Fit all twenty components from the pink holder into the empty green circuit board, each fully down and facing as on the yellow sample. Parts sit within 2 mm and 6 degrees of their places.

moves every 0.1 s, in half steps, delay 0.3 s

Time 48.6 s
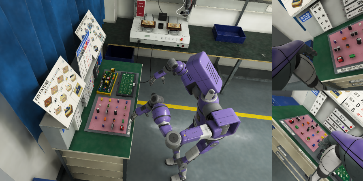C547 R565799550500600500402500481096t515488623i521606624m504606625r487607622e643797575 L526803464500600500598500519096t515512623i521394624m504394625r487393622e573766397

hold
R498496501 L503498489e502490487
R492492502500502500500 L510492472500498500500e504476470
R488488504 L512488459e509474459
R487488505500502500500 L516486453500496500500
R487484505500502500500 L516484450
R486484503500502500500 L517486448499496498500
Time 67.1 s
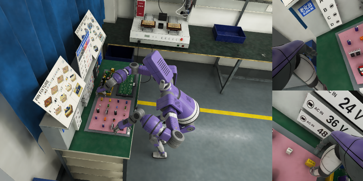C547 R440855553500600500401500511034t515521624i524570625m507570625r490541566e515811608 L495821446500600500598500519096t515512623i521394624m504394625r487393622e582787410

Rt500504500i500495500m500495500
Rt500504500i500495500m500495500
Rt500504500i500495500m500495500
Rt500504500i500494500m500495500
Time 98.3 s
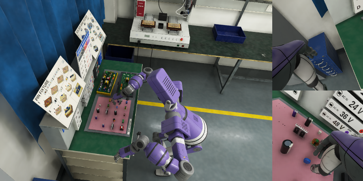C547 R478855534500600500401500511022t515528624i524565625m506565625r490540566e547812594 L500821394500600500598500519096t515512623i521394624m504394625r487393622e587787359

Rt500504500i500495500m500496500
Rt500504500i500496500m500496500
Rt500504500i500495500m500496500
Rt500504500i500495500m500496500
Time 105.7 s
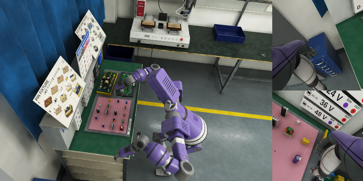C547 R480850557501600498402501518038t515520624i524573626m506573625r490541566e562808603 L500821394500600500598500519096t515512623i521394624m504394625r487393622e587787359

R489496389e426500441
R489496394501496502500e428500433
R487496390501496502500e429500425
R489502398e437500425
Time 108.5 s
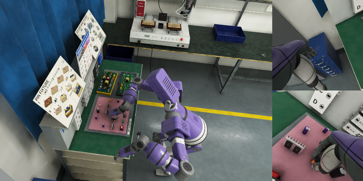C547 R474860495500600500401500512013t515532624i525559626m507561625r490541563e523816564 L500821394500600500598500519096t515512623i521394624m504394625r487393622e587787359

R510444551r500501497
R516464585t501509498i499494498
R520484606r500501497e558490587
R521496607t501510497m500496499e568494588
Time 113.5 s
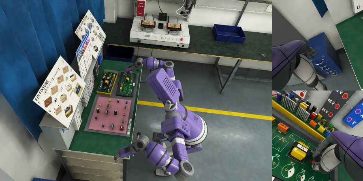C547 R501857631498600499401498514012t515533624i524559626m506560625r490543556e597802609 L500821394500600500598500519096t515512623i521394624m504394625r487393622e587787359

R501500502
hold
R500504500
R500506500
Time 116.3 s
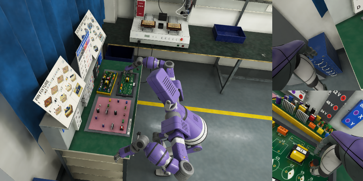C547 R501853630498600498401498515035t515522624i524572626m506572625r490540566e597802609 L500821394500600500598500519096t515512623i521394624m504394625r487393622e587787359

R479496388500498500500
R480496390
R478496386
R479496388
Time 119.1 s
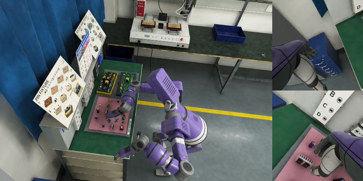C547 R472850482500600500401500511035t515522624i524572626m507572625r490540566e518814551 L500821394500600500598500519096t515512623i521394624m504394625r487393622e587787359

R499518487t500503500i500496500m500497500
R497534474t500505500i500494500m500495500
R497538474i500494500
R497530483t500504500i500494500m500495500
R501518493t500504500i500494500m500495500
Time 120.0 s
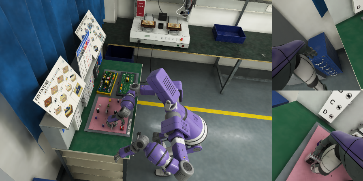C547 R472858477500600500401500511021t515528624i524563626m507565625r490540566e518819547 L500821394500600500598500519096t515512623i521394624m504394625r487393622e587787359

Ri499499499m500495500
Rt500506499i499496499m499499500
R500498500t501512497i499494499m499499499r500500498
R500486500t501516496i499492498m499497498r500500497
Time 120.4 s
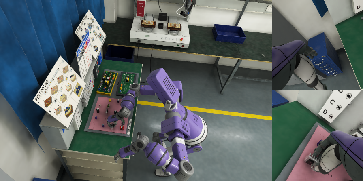C547 R472858477500600500401500511014t515530625i524558626m507559626r490540566e518819547 L500821394500600500598500519096t515512623i521394624m504394625r487393622e587787359

R501472502t501514496m500495497
R502452512t501512496r500500497e497470511
R503442530r500500497e500466525
R507446562e511472556
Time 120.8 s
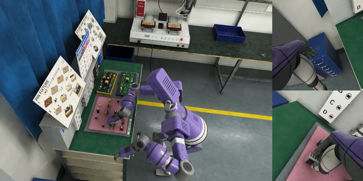C547 R472857477500600500401500511012t515531624i524558626m506559626r490540564e518819547 L500821394500600500598500519096t515512623i521394624m504394625r487393622e587787359

R509462589i498492497r500500497e522486577
R509478607e535492595
R513492610
R513498610t502512497r500501498
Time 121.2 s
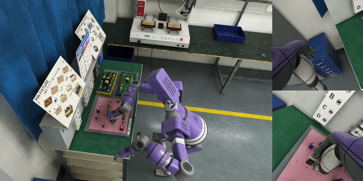C547 R473846483500600500401500511012t515532624i524558626m506559625r490540561e519813553 L500821394500600500598500519096t515512623i521394624m504394625r487393622e587787359

R513498610
R512498612e564494586
R512498612r500501499e571492582
R512498612e576494574
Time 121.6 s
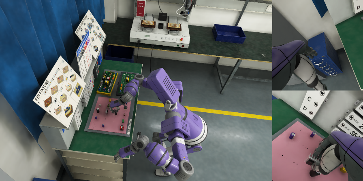C547 R475843507500600500401500511012t514531624i524557626m506559625r490541558e528813573 L500821394500600501598500519096t515512623i521394624m504394625r487393622e587787359

R511498611e578494566
R511498611r500501499e582492560
R512498612e582490553
R512498612e580488545
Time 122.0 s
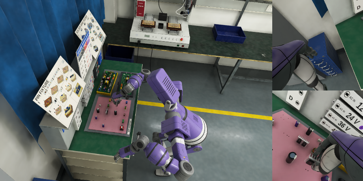C547 R478843531500600500401500511012t514531624i524557626m506558625r490542556e543812591 L500821394500600500598500519096t515512623i521394624m504394625r487393622e587787359

R512498608e575488536
R511496611500502500500
R511498611
R512500612
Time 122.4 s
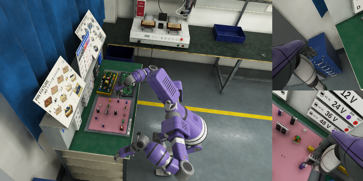C547 R480843554500600500401500511012t514531624i524557626m506558625r490543556e560810602 L500821394500600500598500519096t515512623i521394624m504394625r487393622e587787359

R512498608
R512498612
R512496612
R513498610
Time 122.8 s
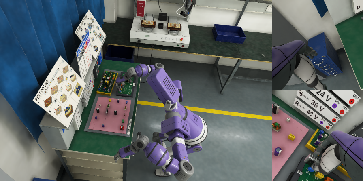C547 R483842578500600500401500511012t514531624i524557626m506558625r490543556e574807607 L500821394500600500598500519096t515512623i521394624m504394625r487393622e587787359

R513500610
R512502612
R512506608
R510522595
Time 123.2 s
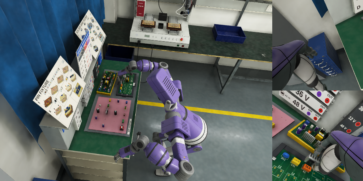C547 R486842602500600500401500511012t514531624i524557626m506558625r490543556e583805609 L500821394500600500598500519096t515512623i521394624m504394625r487393622e587787359

R508538571
R506546543
R503540517
R499526503
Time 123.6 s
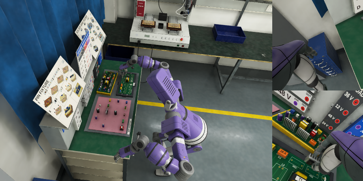C547 R488844624500600499401500511012t514531624i524557626m506558625r490543556e584805609 L500821394500600500598500519096t515512623i521394624m504394625r487393622e587787359

R500510500
hold
hold
R497500499499502498500
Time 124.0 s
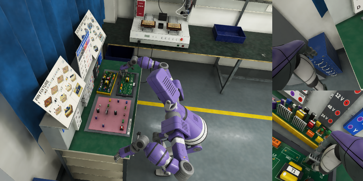C547 R489852630500600500401500511012t514531624i524557626m506558625r490543556e584807609 L500821394500600500598500519096t515512623i521394624m504394625r487393622e587787359

R496504500497504495500
R496506500494506494500
R496506500495506496500
R498506501498504497500
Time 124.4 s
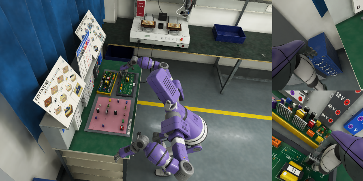C547 R489852630501600500401501512012t514531624i524557626m506558625r490543556e584807609 L500821394500600500598500519096t515512623i521394624m504394625r487393622e587787359

R500508500
R500510500
R499510498
R500506500
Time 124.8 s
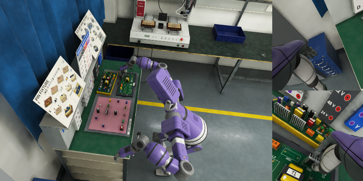C547 R488853630504600497401505516012t514531624i524557626m506558625r490543556e581808608 L500821394500600500598500519096t515512623i521394624m504394625r487393622e587787359

hold
R500502500
hold
Rt502509498i499495498m500496498
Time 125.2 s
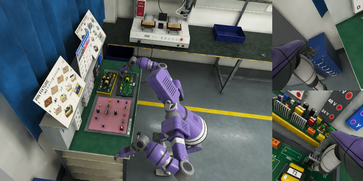C547 R488855630504600497401505516012t514531624i524557626m506558625r490543556e581808608 L500821394500600500598500519096t515512623i521394624m504394625r487393622e587787359

Rt501503499i500498499m500499499
Rt500499500i500501500m500501500
Rt500499500i500501500m500501500
Rt500498500i500502500m500502500
Rt500498500i500502500m500503500
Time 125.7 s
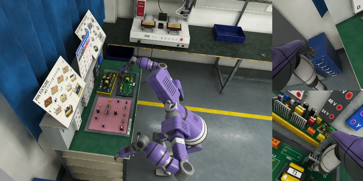C547 R488855630504600497401505516013t514530624i524558626m507559625r490543556e581808608 L500821394500600500598500519096t515512623i521394624m504394625r487393622e587787359

Rt500495500i500507500m500506500r500499502
Rt500493500i499511500m500509500r500499505
Rt501496500r500497506
Rr500498506
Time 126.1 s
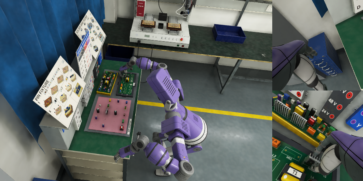C547 R488855630504600497401505516018t514528624i524560626m507562625r490543556e581808608 L500821394500600500598500519096t515512623i521394624m504394625r487393622e587787359

Ri500501499r500499505
Rr500500504
R500496500
R501480497
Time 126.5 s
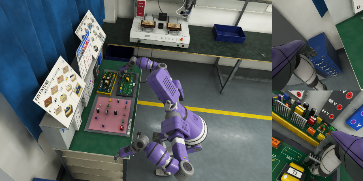C547 R488855630504600497401505516032t515523624i523570626m507570625r490540563e581808608 L500821394500600500598500519096t515512623i521394624m504394625r487393622e587787359

R497462490e497486502
R488452466
R478454439
R467470413501498502500
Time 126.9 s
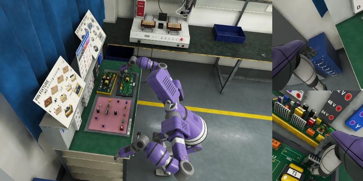C547 R488853629504600497401505516032t515523624i523570625m507570625r490540566e581808608 L500821394500600500598500519096t515512623i521394624m504394625r487393622e587787359

R462484400
R461494393501498502500
R462498395501498502500
R462502395501496502500
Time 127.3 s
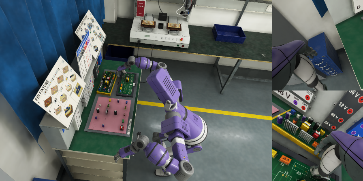C547 R482845615503600497401504515032t515523624i523570625m507570625r490540566e579806608 L500821394500600500598500519096t515512623i521394624m504394625r487393622e587787359

R460500392501496502500e450506484
R460500392501498502500e443506479
R461500393502498503500e441506476
R461504393
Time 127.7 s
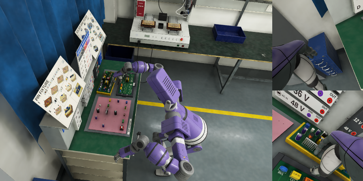C547 R474844593502600498401502513032t515523624i523570625m507570625r490540566e571808606 L500821394500600500598500519096t515512623i521394624m504394625r487393622e587787359

R462506395501498502500
R466518407501498502500
R471530424
R483538452
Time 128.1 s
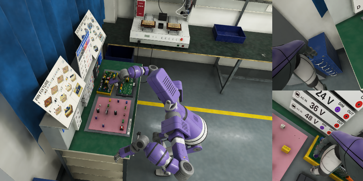C547 R466845570501600500401501512032t515523624i523570625m507570625r490540566e558810601 L500821394500600500598500519096t515512623i521394624m504394625r487393622e587787359

R493538479
R498526497
R500510500
hold
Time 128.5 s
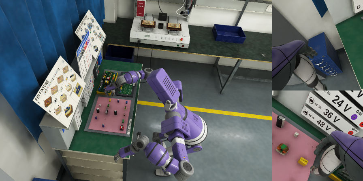C547 R461851556500600500401500512032t515523624i523570625m507570625r490540566e548814594 L500821394500600500598500519096t515512623i521394624m504394625r487393622e587787359

hold
R498516485t500503500i500499500m500498500
R498534471t500505500i500497500m500496500e491510491
R499538473m500496500e491510491
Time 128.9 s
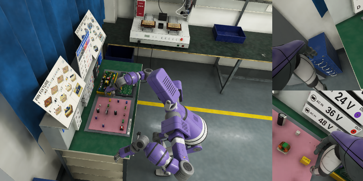C547 R461853556500600500401500511032t515523624i523570625m507570625r490540566e548815594 L500821394500600500598500519096t515512623i521394624m504394625r487393622e587787359

R497528483t500504500i500497500m500496500
R500516491t500504500i500497500m500496500
Rt500504500i500497500m500496500
R500500500t500504500i500497500m500496500
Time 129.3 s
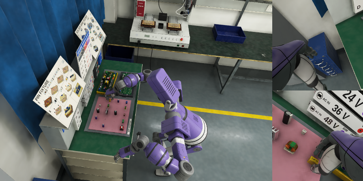C547 R460859551500600500401500511024t515528624i523567625m507566625r490540566e547817593 L500821394500600500598500519096t515512623i521394624m504394625r487393622e587787359

Rt500504500i500497500m500496500
Rt500504500i500497500m500496500
Rt500504500i500496500m500495500
Rt500499500m499500500
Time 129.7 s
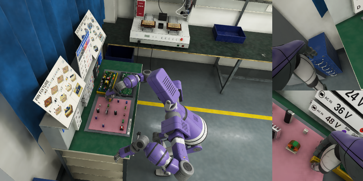C547 R460861550500600500401500511015t515532624i523564625m507561625r490540566e546818592 L500821394500600500598500519096t515512623i521394624m504394625r487393622e587787359

R500498500i500496501
R500490500t500504499i500501500m500498499
R504476503t500509498i500499499m500495499r500500499
R513462511t501513497i499497498m500493498r500500497
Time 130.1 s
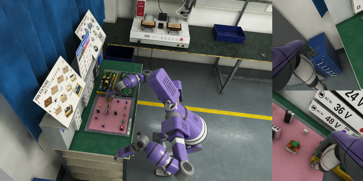C547 R460861551500600500401500511012t515533625i524560625m506559626r490540566e546818592 L500821394500600500598500519096t515512623i521394624m504394625r487393622e587787359

R525454525t500512496i499494498
R542462543m500493497r500500497
R560472558r500500497
R570484568
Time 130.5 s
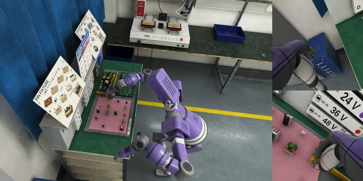C547 R462855552500600500401500511009t516536624i523560625m506559626r490540564e547816593 L500821394500600500598500519096t515512623i521394624m504394625r487393622e587787359

R571492570r500500497
R571496570
R575496573m499493497r500501497
R575496573
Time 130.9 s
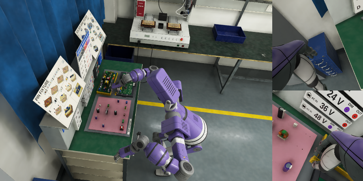C547 R475849565499600500401499511009t516536624i523560625m507559626r490540561e560812602 L500821394500600500598500519096t515512623i521394624m504394625r487393622e587787359

R572498572
R573498574r500501499
R570502568
R565510562
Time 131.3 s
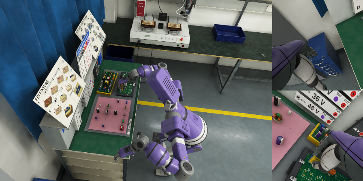C547 R491849580499600500401499511009t516536624i523560625m506558626r490541557e581807608 L500821394500600500598500519096t515512623i521394624m504394625r487393622e587787359

R554520552i499495499r500501499e565480493
R534528532
R515532515
R505524504
